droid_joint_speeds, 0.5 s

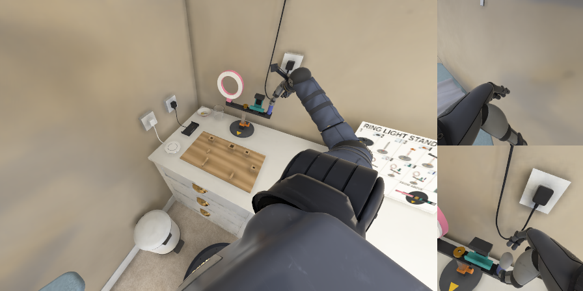R joints -18 61 44 92 39 -72 58, 421 -720 287, 35 4 -94, 31 -95 8, 51, tips 15 14 124, 24 80 125, 6 80 125, -10 40 65, -21 39 59. L joints 72 117 -68 135 46 -53 133, 428 500 429, 76 -21 -62, -26 -96 0, 96, tips 15 12 123, 21 -106 124, 4 -106 125, -13 -107 122, -28 -104 102. Torso joints 795. Base. Head -42 49. Camera 108 -52 703, 48 -43 -76, -67 -74 0

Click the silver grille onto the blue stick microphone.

[-0.02, 0.02, 0.33, 0.37, 0.07, -0.49, 0.01, 0.27, 0.000, -0.002, 0.000, 0.000, 0.003, -0.001, 0.000, 0.004, 0.000, 0.000, 0.000, 0.000, 0.000, 0.000, 0.000, 0.00, -0.01, 0.00, 0.00, 0.00, -0.01, 0.00, 0.00, 0.000, 0.000, 0.000, 0.000, 0.000, 0.000, 0.000, 0.000, 0.000, 0.000, 0.000, 0.000, 0.000, 0.000, 0.000, 0.000, 0.000, 0.000, 0.000, 0.00, 0.00]
